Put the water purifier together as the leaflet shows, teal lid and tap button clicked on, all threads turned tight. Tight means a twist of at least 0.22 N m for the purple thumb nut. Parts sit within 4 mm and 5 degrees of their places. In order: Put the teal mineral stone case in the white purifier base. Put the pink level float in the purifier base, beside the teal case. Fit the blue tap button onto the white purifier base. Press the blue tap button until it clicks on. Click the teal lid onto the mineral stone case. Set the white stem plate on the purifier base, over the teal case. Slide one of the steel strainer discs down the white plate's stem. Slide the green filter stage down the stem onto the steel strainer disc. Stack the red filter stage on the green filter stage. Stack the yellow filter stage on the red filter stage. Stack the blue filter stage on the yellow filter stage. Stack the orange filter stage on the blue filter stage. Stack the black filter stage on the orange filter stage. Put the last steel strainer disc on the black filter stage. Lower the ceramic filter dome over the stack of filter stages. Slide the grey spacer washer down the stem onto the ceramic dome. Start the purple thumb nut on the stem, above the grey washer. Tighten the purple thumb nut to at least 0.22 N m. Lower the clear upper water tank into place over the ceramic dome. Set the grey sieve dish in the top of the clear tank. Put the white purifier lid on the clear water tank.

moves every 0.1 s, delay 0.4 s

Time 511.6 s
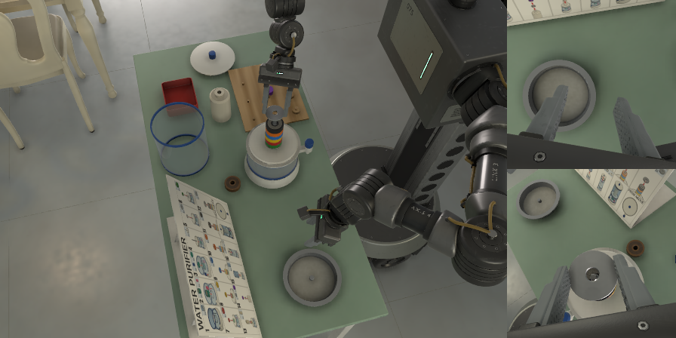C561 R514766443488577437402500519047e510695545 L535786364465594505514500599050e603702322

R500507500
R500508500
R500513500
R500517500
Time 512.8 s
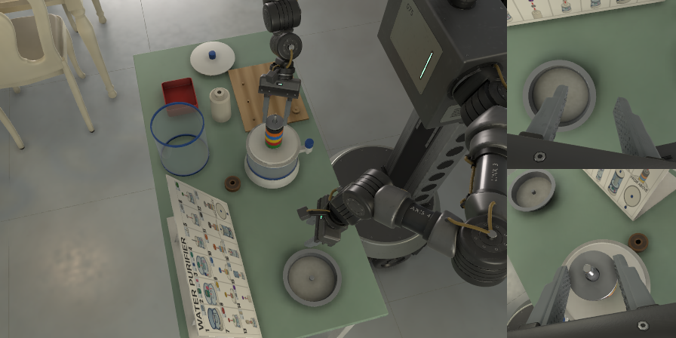C561 R515777444488577437402500519047e509704545 L535786363465594505514500599050e603702322

hold
hold
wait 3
R501496505501500500500
R500490512503500499500
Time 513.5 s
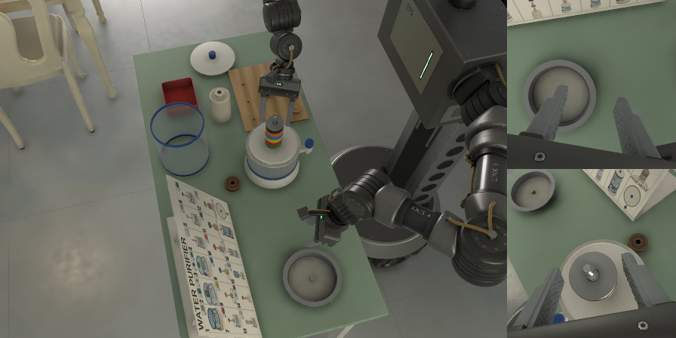C561 R515777443488577437402500519064e509704545 L535786363465594505514500599050e603702322

R493491523506500499522
R482500534511500498500e505480514
R472511541515500497500
R465516542516500497500
R464519540515500497500
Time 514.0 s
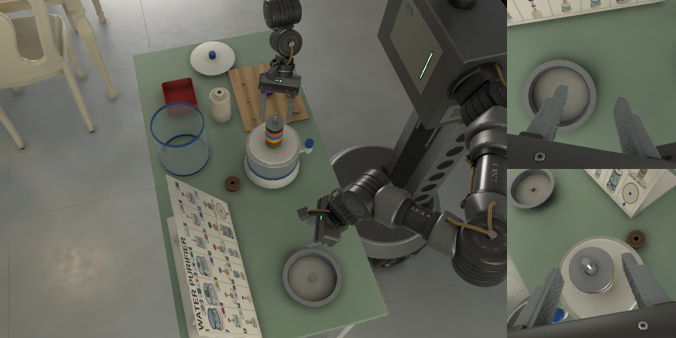C561 R514775446488578439402500519064e509702546 L535786363466594505514500599050e603702322

R464521539514500497500
R465522538513500497500e500499497
R465523539514500498500
R464524538514500498500
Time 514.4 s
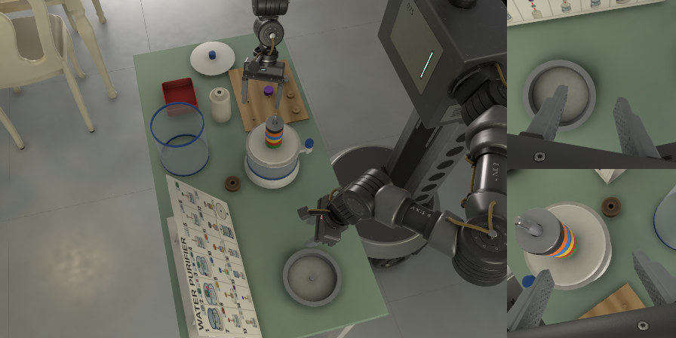C561 R503780463491589456402500519086e511696551 L535786363465594505514500599050e603702322

R464524536514500498500
R466524534514501498500
R470523531514501498500
R477520525512500498500
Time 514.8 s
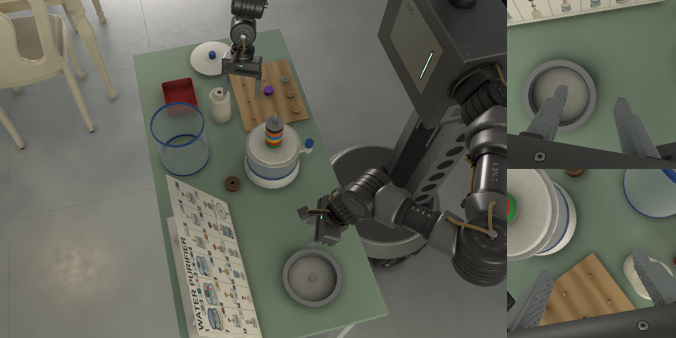C561 R488789479495596473402500518086e511696551 L535786364465594505514500599050e603702322

R484516517510500499500
R491510510507500500500e498511485
R497504504504500500500
R500501502
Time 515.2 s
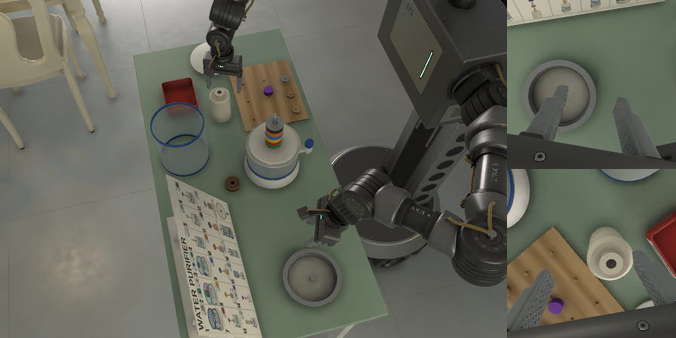C561 R475798492499600492402501519086e509700544 L535786363465594505514500599050e603702322

R500500500
hold
R500502499
R500512499
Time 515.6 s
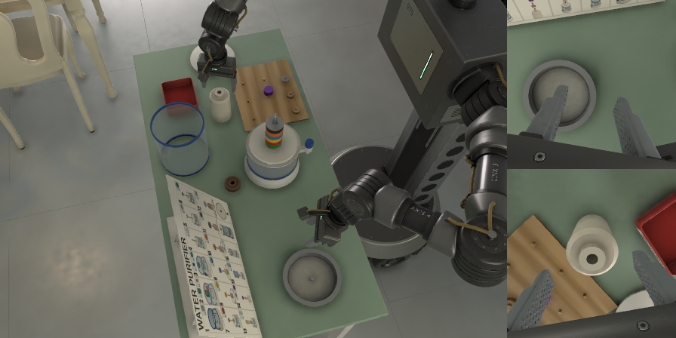C561 R472802496500600500402500519086e508704537 L535786363465594505514500599050e603702322

R500525500
R499533500
R499533500
R500526500
R500518500
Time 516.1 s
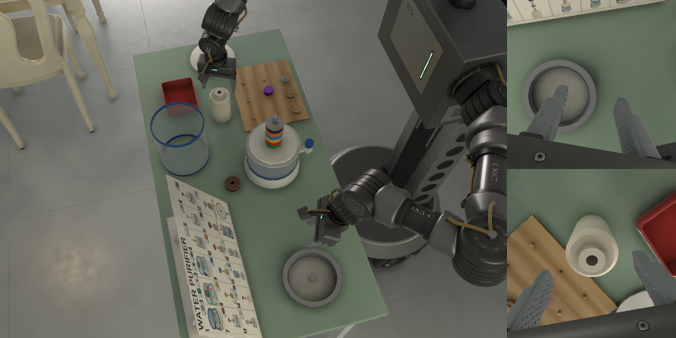C561 R472804496500600500402500519086e508705537 L535786363465594505514500599050e603702322

R500509500
hold
hold
R500500500500500501469
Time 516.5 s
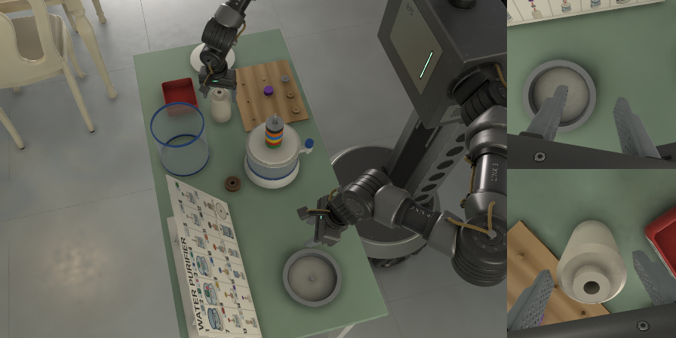C561 R472816496501600500402500519086e508715535 L535786363466594505514500599050e603702322

hold
hold
hold
hold
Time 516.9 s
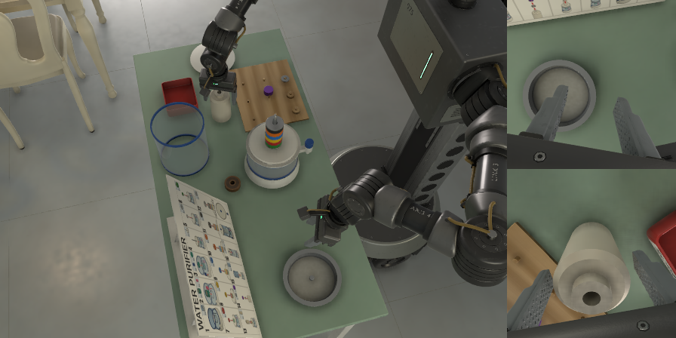C561 R472819496500600500402500519086e508717534 L535786363465594505514500599050e603702322

hold
R500498500
R501489500
R502476499
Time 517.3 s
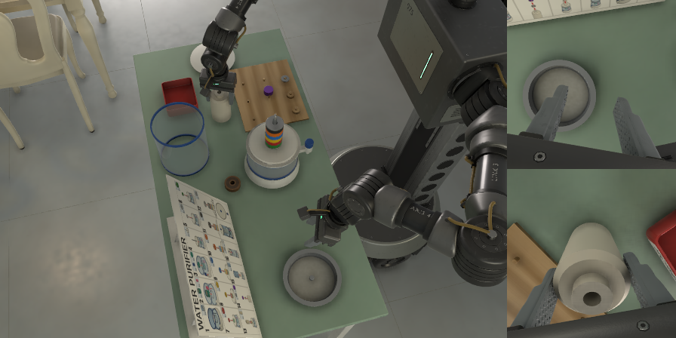C561 R472819495499600500402499519068e508716534 L535786363465594505514500599050e603702322

R504460495
R509450490
R513445485
R517446481
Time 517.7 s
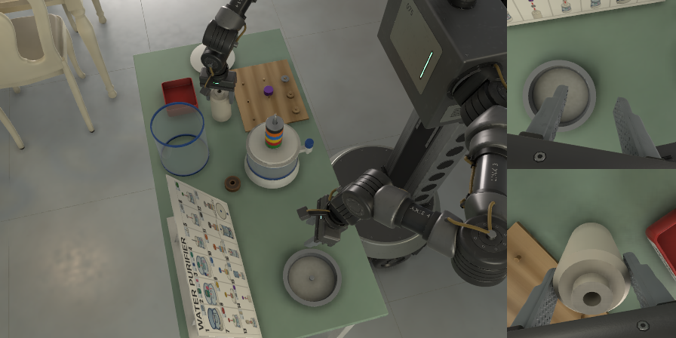C561 R472816495499600500402499519067e508716535 L535786363466594505514500599050e603702322

R519448478
R522449475
R523451473e509467487
R525452472e512462483
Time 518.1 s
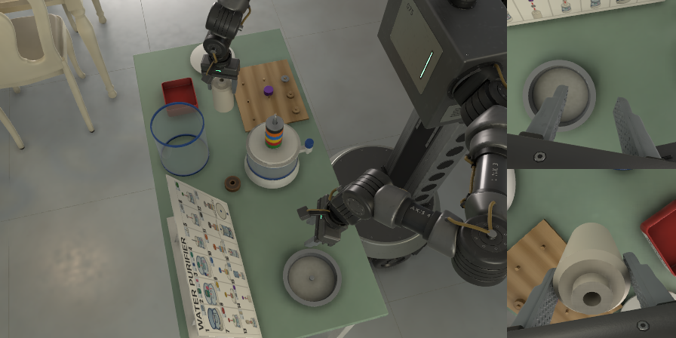C561 R476797491499600500402499519067e508703537 L535786363466594505514500599050e603702322

R526454470e515461480
R527455469e516463478
R528458468e519464476
R529460467e520467475
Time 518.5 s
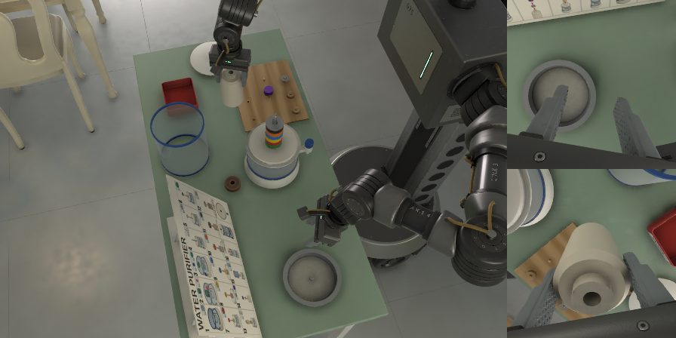C561 R483779482499600500402499519067e511690534 L535786364466594505514500599050e603702322

R531463464e520473473
R532466462e522474471
R534473460e524476468
R534483461e521485469
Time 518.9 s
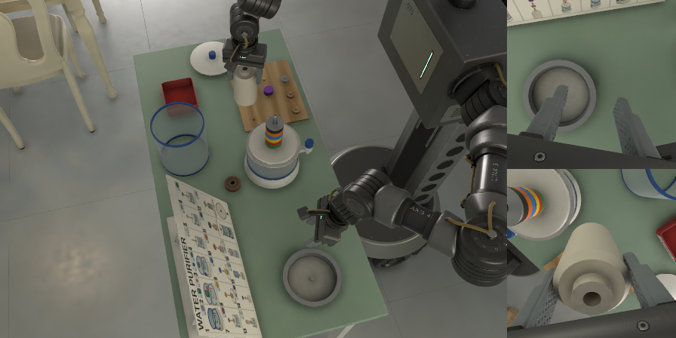C561 R495759468499600500402499519067e518675525 L535786363466594505514500599050e603702322

R527503469e509501475
R517520479e499512483
R507527491e493516491
R502523498e493513497
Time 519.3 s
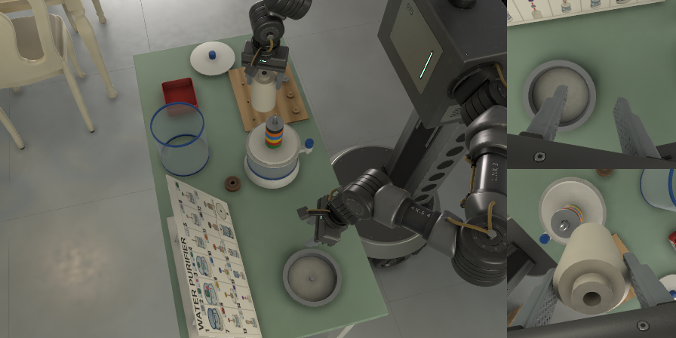C561 R509747452499600500402499519067e527664513 L535786363466594505514500599050e603702322

R501512501
hold
hold
R500499500
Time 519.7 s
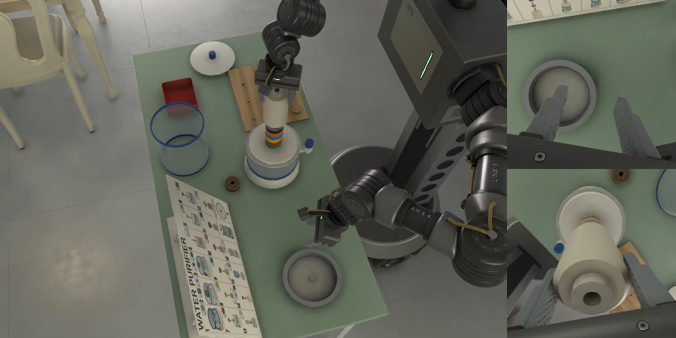C561 R515754445499600500402499519067e528667504 L535786363466594505514500599050e603702322

hold
hold
R499503500500500499500
R499508500
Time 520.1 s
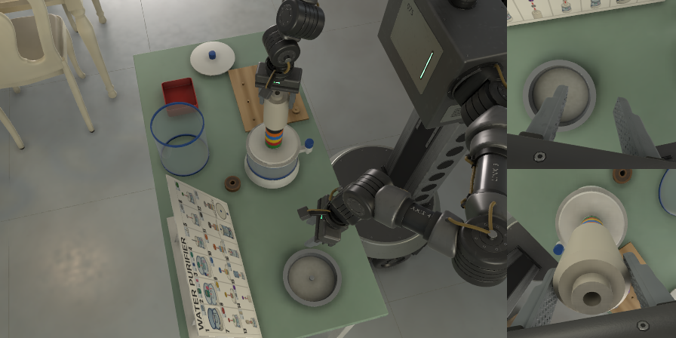C561 R515756445499600500402499519067e527669504 L535786363465594505514500599050e603702322

R500511500
R500513500
R500523500
R500532501
